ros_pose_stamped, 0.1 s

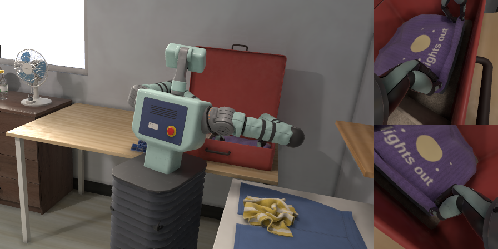R 443 -307 50, -44 -13 -89, 85 25 -46, 1, tips 11 35 103, 14 49 104, 3 48 104. L 380 -94 50, -44 -14 -89, -86 35 37, 0, tips 14 -38 102, 14 -50 105, 4 -45 103. Base. Camera -1223 -791 748, 83 47 -31, 51 -86 8
right_pose: {position: {x: 0.4434, y: -0.3072, z: 0.0503}, orientation: {x: -0.580, y: -0.779, z: 0.191, w: 0.142}}
right_gripper: {position: 0.0007}
right_thumb: {thumb_x: 0.0114, thumb_y: 0.0350, thumb_z: 0.1028}
right_index: {index_x: 0.0138, index_y: 0.0487, index_z: 0.1041}
right_middle: {middle_x: 0.0033, middle_y: 0.0479, middle_z: 0.1038}
left_pose: {position: {x: 0.3803, y: -0.0938, z: 0.0504}, orientation: {x: 0.567, y: -0.789, z: -0.076, w: 0.225}}
left_gripper: {position: 0.0000}
left_thumb: {thumb_x: 0.0140, thumb_y: -0.0377, thumb_z: 0.1016}
left_index: {index_x: 0.0138, index_y: -0.0498, index_z: 0.1048}
left_middle: {middle_x: 0.0038, middle_y: -0.0452, middle_z: 0.1030}
base: {forward: 0.0000, left: 0.0000, turn_left: 0.000}

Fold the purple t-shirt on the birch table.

right_pose: {position: {x: 0.4367, y: -0.3096, z: 0.0434}, orientation: {x: -0.579, y: -0.778, z: 0.196, w: 0.145}}
right_gripper: {position: 0.0000}
right_thumb: {thumb_x: 0.0162, thumb_y: 0.0585, thumb_z: 0.0906}
right_index: {index_x: 0.0163, index_y: 0.0319, index_z: 0.0965}
right_middle: {middle_x: 0.0038, middle_y: 0.0406, middle_z: 0.1005}
left_pose: {position: {x: 0.3734, y: -0.0950, z: 0.0435}, orientation: {x: 0.567, y: -0.788, z: -0.080, w: 0.227}}
left_thumb: {thumb_x: 0.0158, thumb_y: -0.0569, thumb_z: 0.0912}
left_index: {index_x: 0.0168, index_y: -0.0308, index_z: 0.0964}
left_middle: {middle_x: 0.0041, middle_y: -0.0406, middle_z: 0.1006}
